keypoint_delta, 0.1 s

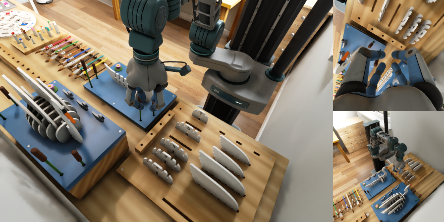R -27 434 363, 1 100 0, -77 1 -63, 30, tips 0 -24 157, 25 0 158, 0 25 158, -24 0 157. Base. Camera 1491, 5 80 60, 100 -7 0

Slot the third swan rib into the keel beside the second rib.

R532514452500500488495500513t500499500i500500500m500501499r499500499 B500500500
